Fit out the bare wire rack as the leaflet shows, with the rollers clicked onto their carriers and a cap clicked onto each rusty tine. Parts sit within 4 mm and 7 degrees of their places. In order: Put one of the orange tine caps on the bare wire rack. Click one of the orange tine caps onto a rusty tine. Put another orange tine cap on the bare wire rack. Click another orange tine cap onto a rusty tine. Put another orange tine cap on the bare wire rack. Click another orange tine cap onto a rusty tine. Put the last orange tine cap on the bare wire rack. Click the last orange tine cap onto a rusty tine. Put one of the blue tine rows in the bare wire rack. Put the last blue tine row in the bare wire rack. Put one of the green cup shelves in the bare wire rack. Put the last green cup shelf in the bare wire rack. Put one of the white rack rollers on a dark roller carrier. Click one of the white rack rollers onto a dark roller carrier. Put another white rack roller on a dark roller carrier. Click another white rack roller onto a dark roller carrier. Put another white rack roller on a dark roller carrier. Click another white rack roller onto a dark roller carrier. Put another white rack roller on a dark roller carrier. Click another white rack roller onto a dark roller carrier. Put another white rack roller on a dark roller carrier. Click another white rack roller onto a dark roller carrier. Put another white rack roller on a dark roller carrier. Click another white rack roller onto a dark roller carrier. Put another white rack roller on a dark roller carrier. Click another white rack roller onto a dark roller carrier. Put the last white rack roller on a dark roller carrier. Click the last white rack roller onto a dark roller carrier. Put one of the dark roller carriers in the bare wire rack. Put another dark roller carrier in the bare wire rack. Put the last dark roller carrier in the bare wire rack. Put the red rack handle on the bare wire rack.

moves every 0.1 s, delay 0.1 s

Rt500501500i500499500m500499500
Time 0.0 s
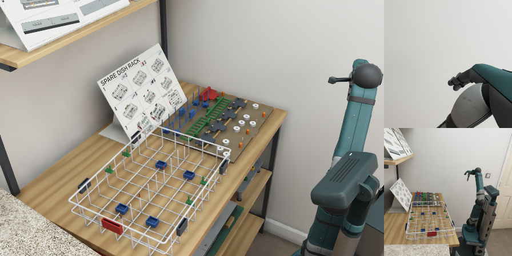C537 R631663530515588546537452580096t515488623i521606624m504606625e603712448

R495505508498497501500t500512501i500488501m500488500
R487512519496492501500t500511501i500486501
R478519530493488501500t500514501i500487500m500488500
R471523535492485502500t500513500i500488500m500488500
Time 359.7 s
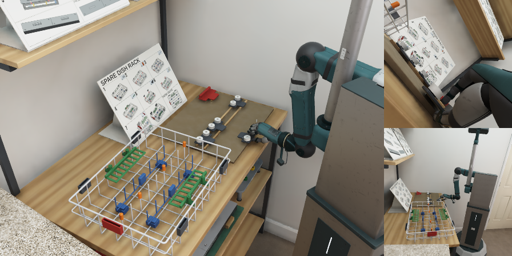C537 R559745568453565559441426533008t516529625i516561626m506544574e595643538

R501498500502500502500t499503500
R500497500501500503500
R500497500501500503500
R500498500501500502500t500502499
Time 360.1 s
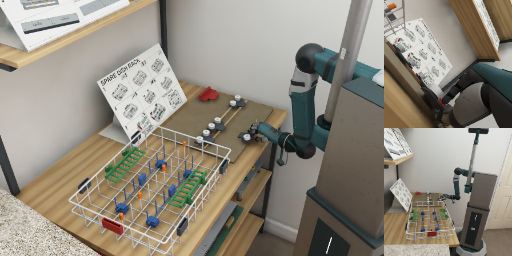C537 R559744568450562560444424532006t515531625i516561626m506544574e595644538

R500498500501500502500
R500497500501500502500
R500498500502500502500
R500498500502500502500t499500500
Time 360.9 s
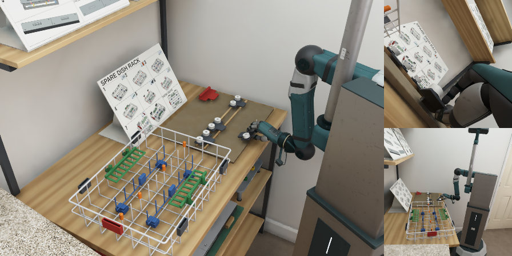C537 R558742569447558562447420530004t515533624i516561626m506544574e594645538

R495498503
hold
R499499500500500500500
Rt501501500
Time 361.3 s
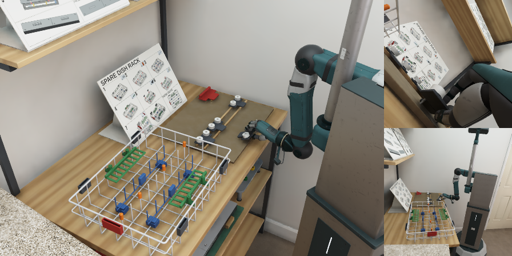C537 R556742570447558562447420530006t515531624i516561626m506544574e594645538

hold
hold
Rt500503500i500498500
Rt500504499i500496499
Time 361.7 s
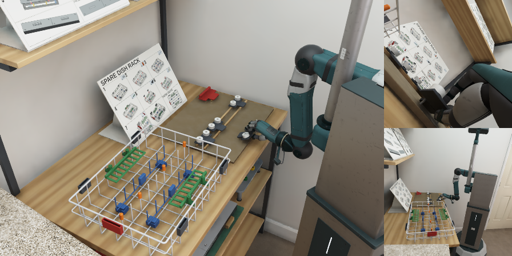C537 R556742570447558562447420530005t515532624i516561626m506544574e594645538

Rt500507498i501492498m500500498
Rt500501500i500499500m500500499
Rt500500501i500502501m500500501
Rt500499500i500501500m500500501
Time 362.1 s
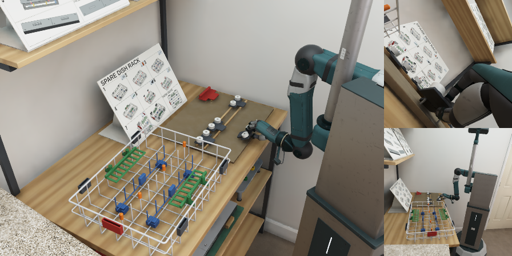C537 R556742570447558562447420530000t515535624i516556625m506544573e594645538

Rt500500501i500502500m500500501
Rt500501500
Ri500501500
R500493500t500507500i500497501
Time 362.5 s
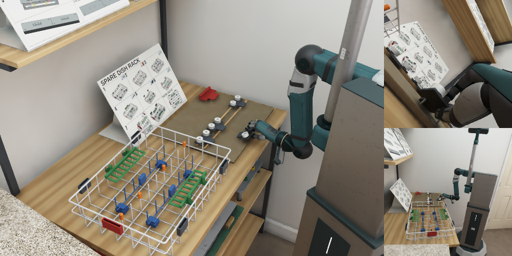C537 R556742570447558562447420530002t515534625i516558625m506544574e594645538

R500483500
R500477499t500506499i500495500
R501476499i501495499
R500482500t500508497i501492497m500500499
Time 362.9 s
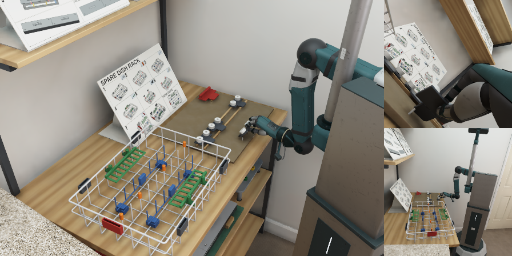C537 R556735569447558562447420530000t515539625i516556626m506544574e595639537

R500491500t501513495i502488495m500500497
R500498500t501515495i502487495
Rt502514495m500500497
Rm500500497
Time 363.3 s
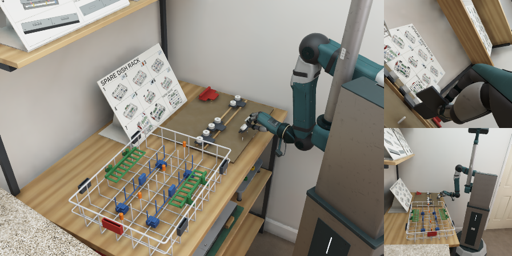C537 R556732570447558562447420530000t515540624i516555626m506544572e596635537

R500494509498501496500i502486495m500500497
R500484524495504490500
R502474538491506485500m500500497
R504470545488506482500
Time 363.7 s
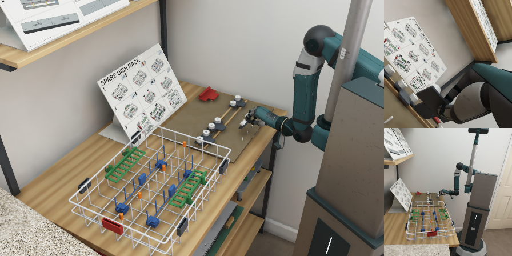C537 R556728576455565561442427535000t515540624i516555626m506544568e598628537

R507467548487507481500
R509467549487506482500m500500497
R511469549486506482500
R512470548485505483500
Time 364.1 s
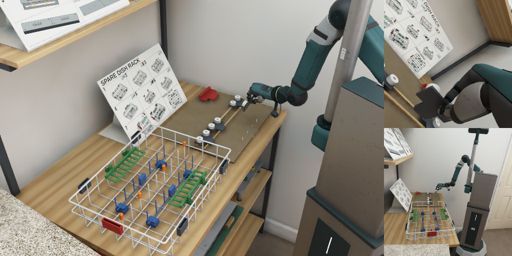C537 R560716595478584550430451552000t515540624i516555626m506544565e612605533

R513472543486505485500m500501498
R513477536489504488500
R510485524492502492500
R505493511496501496500
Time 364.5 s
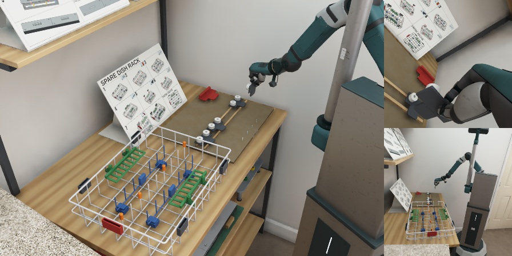C537 R565706611498594535426475563000t515540624i516555626m506545563e622596530

hold
hold
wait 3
R500501500
hold
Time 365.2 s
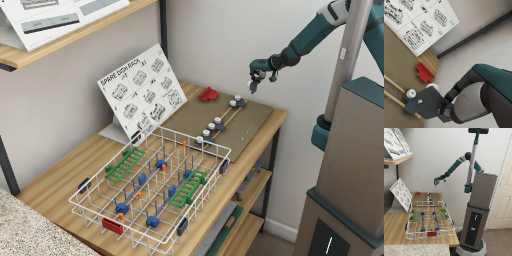C537 R566705613500594533426478564000t515540624i516555626m506545563e623596531

hold
hold
B499500501
R500500500 B493500507
